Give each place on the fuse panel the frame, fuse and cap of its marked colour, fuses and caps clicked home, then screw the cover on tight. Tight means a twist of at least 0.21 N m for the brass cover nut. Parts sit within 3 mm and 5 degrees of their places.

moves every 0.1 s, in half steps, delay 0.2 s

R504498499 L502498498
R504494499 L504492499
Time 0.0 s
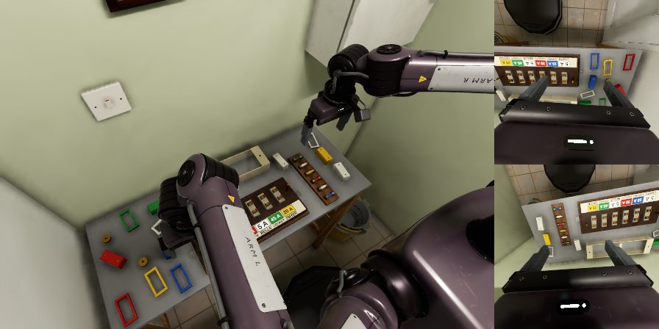C555 R552631368500600500410500456110e631555332 L471649300500600500410500456110e509570235

R502480498e496484501 L504480499e497482503
R502464498e495466503 L502464498e497464503
R502452498e496458501 L502452498e499456504
R504450499e496460499 L504448499e501456506
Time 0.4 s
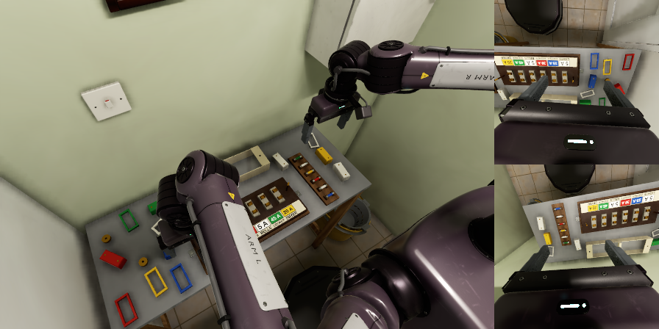C555 R552626368500600500410500456110e631551332 L470645300500600500410500456110e510566235

R504452499e496462499 L504452499e499458506
R504460499e496462501 L502460498e497460505
R502464498e495462503 L502464498e495462503
R502474498e494464507 L502472498e491466502
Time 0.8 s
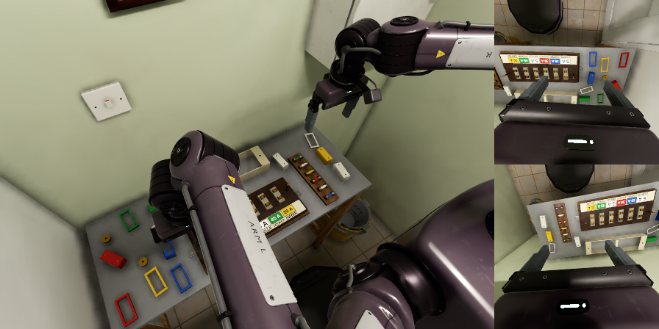C555 R552616368500600500410500456110e631542331 L471634300500600500410500456110e510556235

hold
hold
R504498499
hold
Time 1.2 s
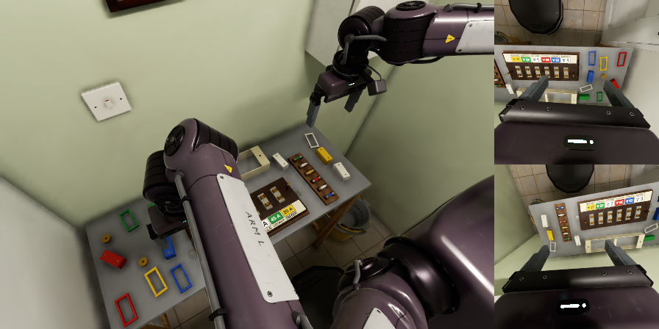C555 R552613368500600500410500456110e631537332 L470631300500600500410500456110e509552235

L504496499
hold
L501500496
L495506487502496502500
L487512475502494502500
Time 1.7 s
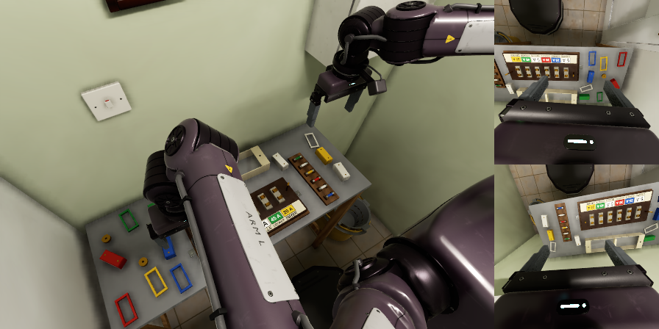C555 R552612368500600500410500456110e631537332 L471631300500600500410500456110e509552235

L483520464502492502500
L479530454503488503500
L478540450503488503500e490534463
L481552447502488502500e486542460
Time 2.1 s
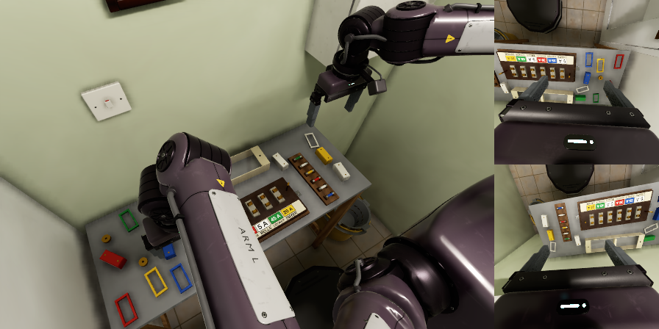C555 R552612368500600500410500456110e631537332 L467635294499600501413499451110e509556228

L487562446502488502500e486548460
L493572449502488500500e486554460
L502578455500492498500e483558464
L512582464498496498500e480562469
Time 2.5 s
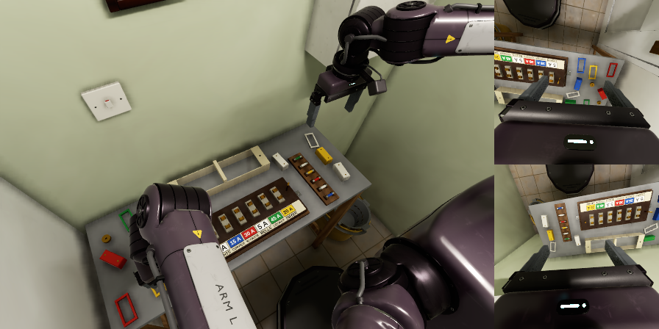C555 R552612368500600500410500456110e631537332 L462648282497600503418500443110e507566219

L520582474e481564475
L526582483498500500500e479564483
L528576492498504500500e481560486
L531568501498506498500e479556495
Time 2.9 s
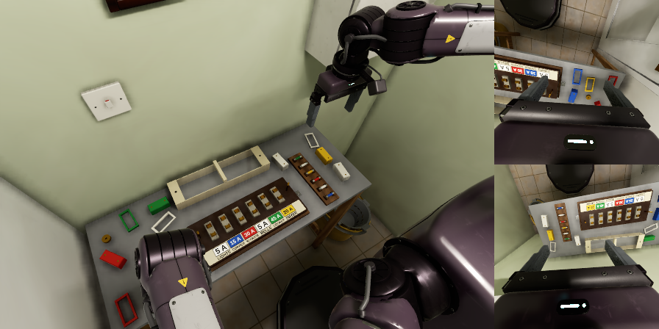C555 R552613368500600500410500456110e631537332 L465667275499600503420501440110e503580212

L532560505498508500500e479552502
L531552507498508500500e484544500
L527540508498508500500e485532503
L521530507498506502500e487526505
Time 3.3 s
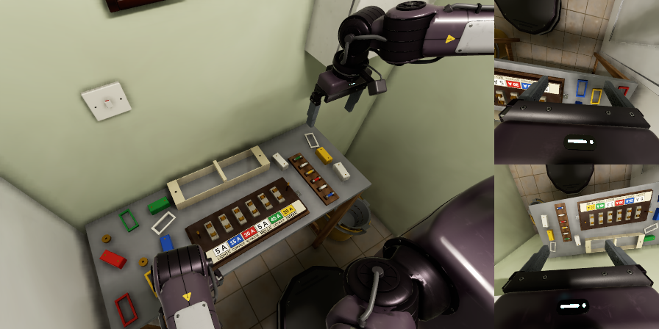C555 R552612368500600500410500456110e631537332 L471682276500600501417501445110e500591211

L517520506498506502500e489520506
L511512505e490514506
L506504501
hold
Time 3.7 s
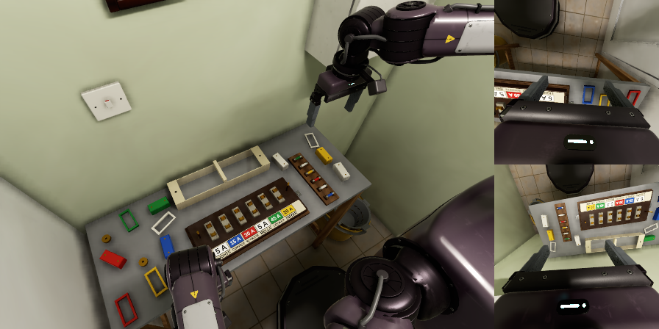C555 R552612368500600500410500456110e631537332 L475689278500600500414500449110e497596212

hold
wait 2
L504496499
L505496497
L505496497
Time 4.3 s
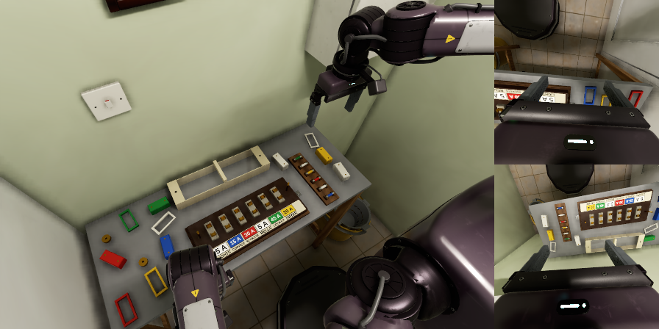C555 R552612368500600500410500456110e631537332 L475689278500600500414500449110e497596212

hold
hold
hold
B502504501
B506514503
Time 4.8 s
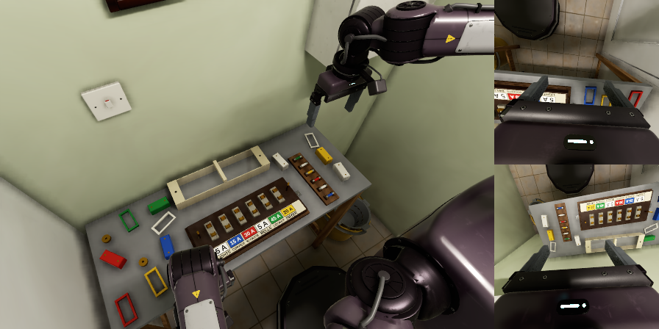C555 R552612368500600500410500456110e631537332 L476689277500600500414500449110e498596212

B511525506
B515535509
B517542511
B519545512
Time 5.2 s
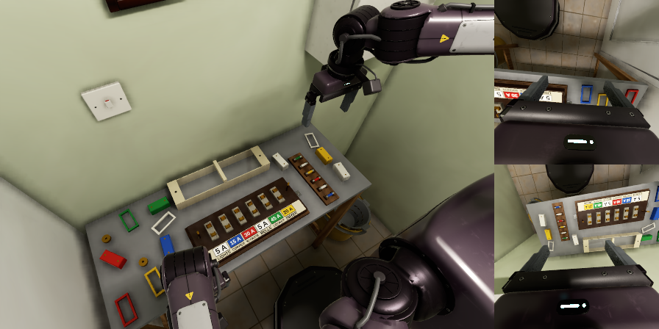C555 R544612367500600500411500455110e619537332 L468688275500600500415499448110e488596210

B519544511
B516540510
B513532508
B509521506
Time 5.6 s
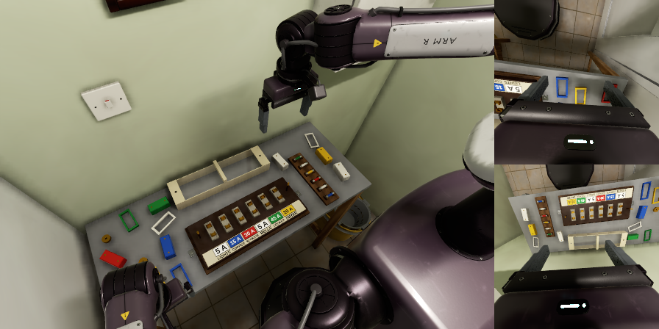C555 R516613363501600500413501451110e597537331 L445690269501600500417500445110e469595204

B504509503
hold
hold
hold
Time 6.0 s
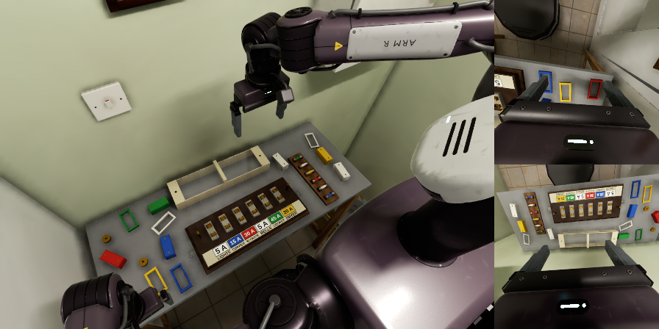C555 R507613361501600500413501450110e591537330 L437689266500600500418500443110e464595202

hold
hold
hold
hold
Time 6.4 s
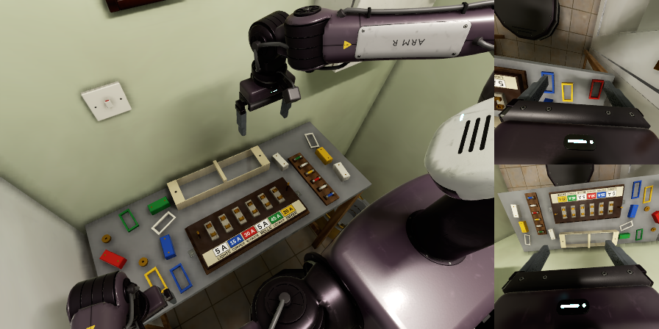C555 R509612361500600500413500450110e590537330 L438689266500600500418500443110e464596202

hold
hold
L501502513500500500460
L494508527500500500460e472500527
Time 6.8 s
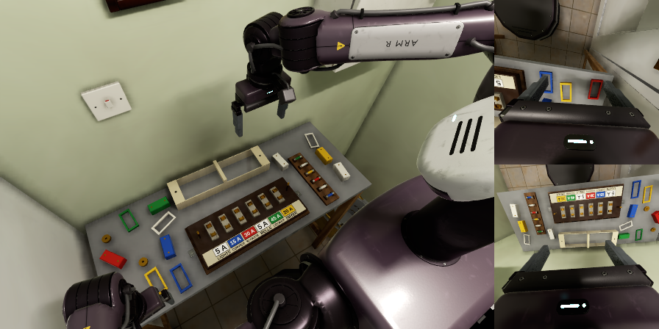C555 R508612361500600500413500450110e590537330 L438689266500600500418500443110e464595202

L480516543500500500460
L470522555
L457524554
L446526539502500502460
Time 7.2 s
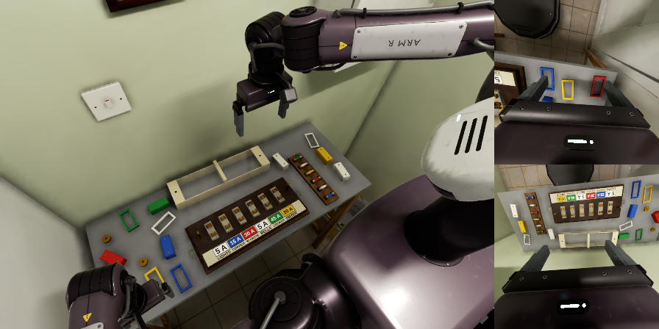C555 R508612361500600500413500450110e590537330 L435692273501600500417500443103e456599210

L433524518502500502469
L424524500
L429528488
L440532485
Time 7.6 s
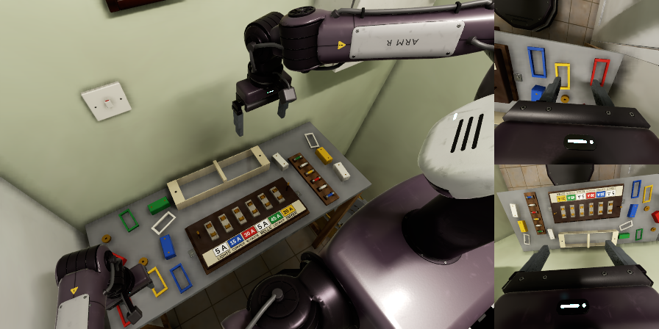C555 R508612361500600500413500450110e590537330 L421698280500600500418500443050e450604218

L460532487
L479526493
L493514494
L500502498
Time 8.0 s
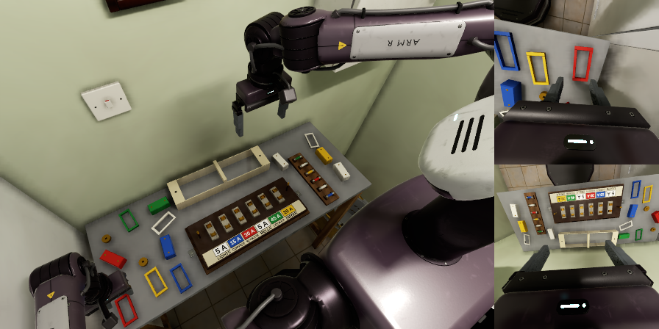C555 R508612361500600500413500450110e590537330 L409705278500600500417500444050e447607222

hold
hold
hold
L502516498
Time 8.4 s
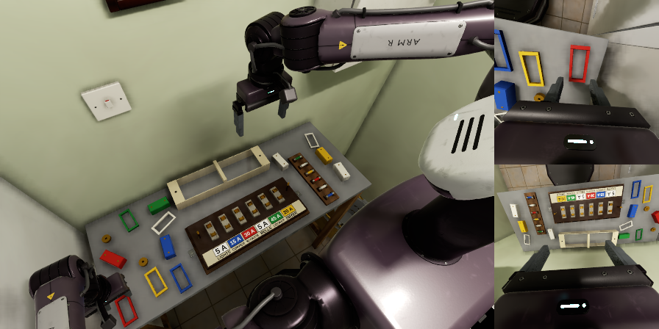C555 R508612361500600500413500450110e590537330 L408707277500600500418500443050e447607222

L500534498
L500538500
L502534498
L504522499
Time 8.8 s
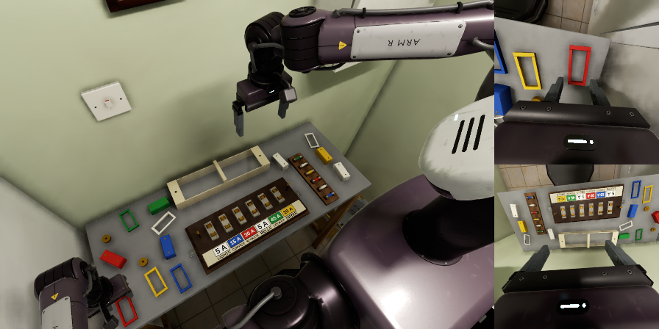C555 R508612361500600500413500450110e590537330 L407713277500600500418500443050e446609224

L502512498
hold
hold
L502498500500500500484
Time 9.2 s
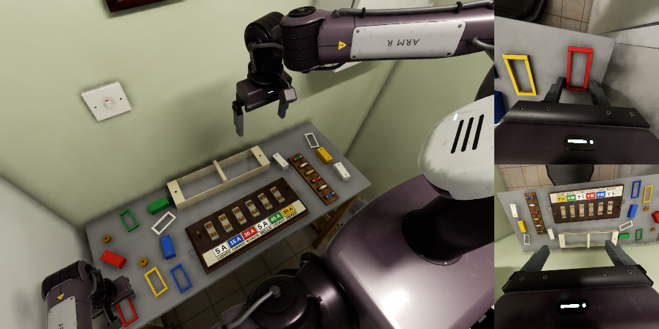C555 R508612361500600500413500450110e590537330 L407717277500600500418500443050e446610225

hold
hold
hold
hold
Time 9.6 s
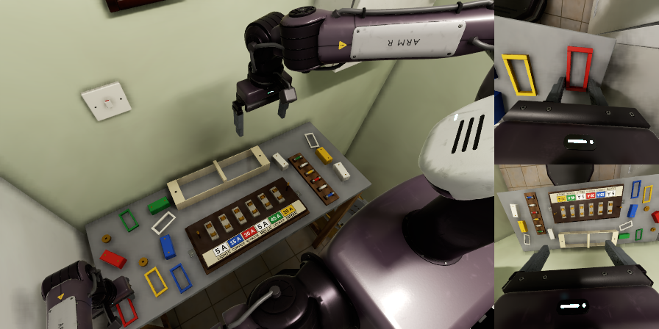C555 R508612361500600500413500450110e590537330 L407717277500600500418500443039e446610225

hold
L504496499500500500495
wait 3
R508506500500504500500 L524480513500498498500
R516516503500508500460 L546462533
R527532506500516500460 L561456548500498498500
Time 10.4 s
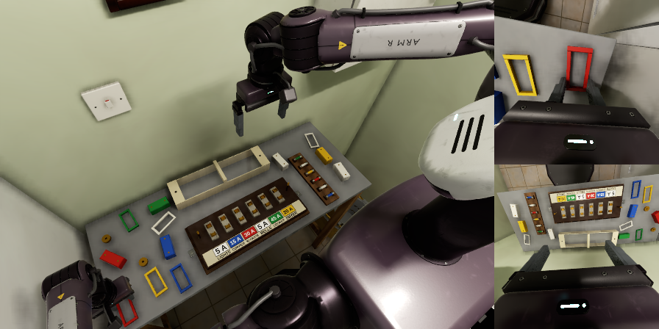C555 R508613361500600500413500451110e590537330 L408716277500600500418500443039e446610225

R537546510500524502460 L573458557503496497500
R544558514500530500500 L576460564
R549566517500534500460 L576462564500498498500
R550570515500534500460e524520559 L575462561500498498500
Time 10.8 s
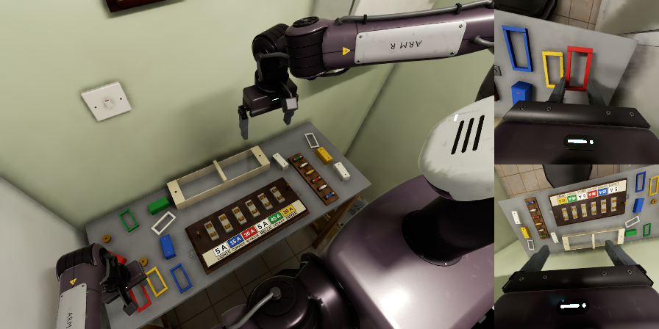C555 R514621363500600500407500464098e594537336 L422707289502600502419503441039e446610225

R550570515500534500460e526532577 L573462561502496498500
R552570516500536500460e527538582 L571464559
R552568516502536500473e524534567 L570464556500498500500
R550566513502534500500 L566468551500496500500e484506554
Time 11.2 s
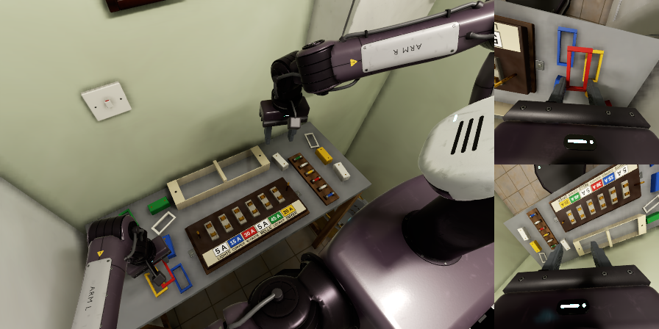C555 R525637367500600499401500490040e601543351 L438699303503600503420504440039e443613232

R546562512500530500500e519536551 L561472546500496500500e484488556
R548564513500532500500e521542556 L560472544500496500500e485478560
R550568515500534500500e524550559 L563472547500496500500e487476567
R552570516500534500500e526558559 L565470551500496502500e490474574
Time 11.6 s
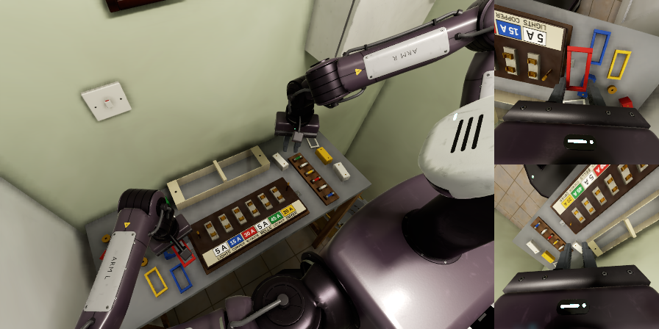C555 R535652370500600500401500516020e607551363 L452692315502600503422504437039e440612243

R552570516500536500500e532570560 L566470551500496502500e495474579
R552568516500536500500e535576555 L565478547e500472576
R550570515500534500500e539578547 L560486544e504468575
R550570515502534500500e535570536 L553498538500502500500e509468572
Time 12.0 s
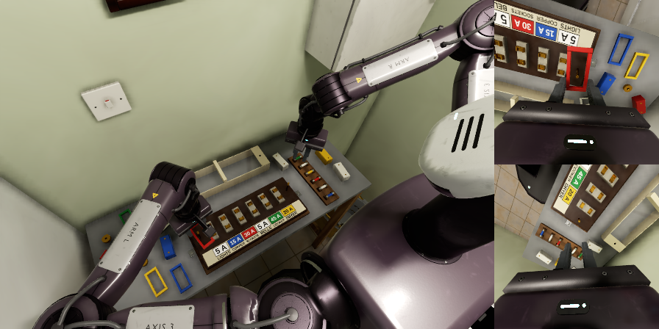C555 R546668374500600499409500542020e615566376 L465686326501600503424502435039e439605259

R550570513502536500500e538570531 L548508535500506500500e514470569
R550568513500536500500e538568523 L542518532500508500500e516470567
R550568515500534500500e541570517 L538526531500510500500e519480564
R549570517502534500500e541566511 L537530529500510500500e517496561
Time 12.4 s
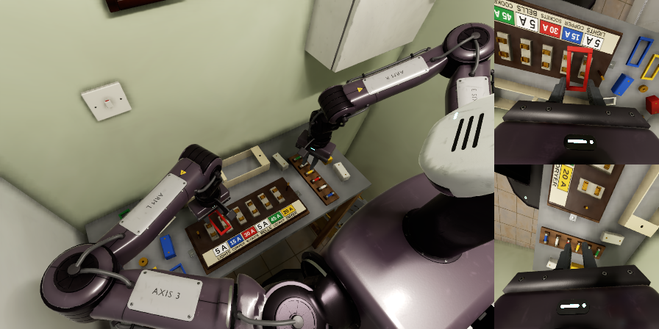C555 R557684378500600500424500565020e624581383 L477687335501600502422502437039e441598274

R548570515500534500500e541566507 L537530529500510500500
R541564511500528500500e532566503 L537528529500510500500
R529554506502520500500e522556501 L535528526500510502500
R516534501502512500500e512536501 L530524523500510502500
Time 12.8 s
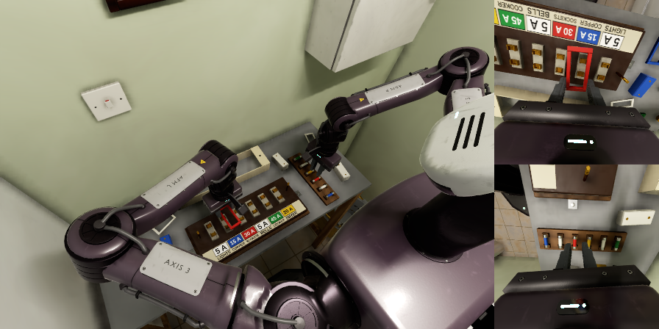C555 R567700382500600499444500583020e633596384 L485694342501600501418501443039e445599286

L523520517498508500500
L516512510
L509508504500502500500
L504502501502502500500
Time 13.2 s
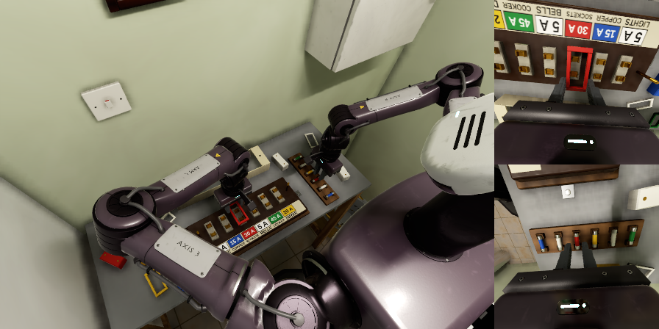C555 R570706383500600500450500587020e635601384 L491699347500600499414500449039e449601295

R500498498 L502500500
hold
L500498498
hold
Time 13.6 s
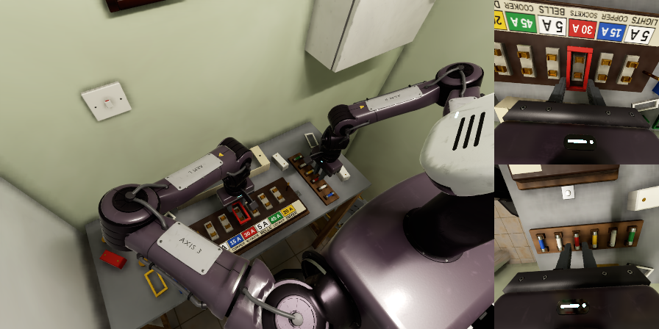C555 R570706382500600500450500586020e635601384 L492700348500600500414500450039e449601295

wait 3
R499498496 L498500498
L497500497
hold
hold
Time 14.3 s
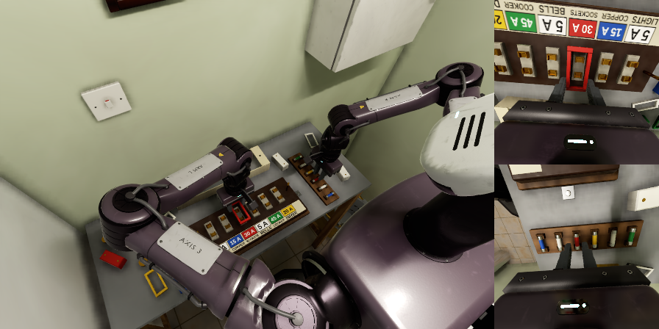C555 R570706382500600500450500586020e635601384 L491700348500600500414500450039e449601295

R500498498
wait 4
R498510498 L501510496
R498522498 L501520496
R500526498 L498524498
R500522500 L498524498
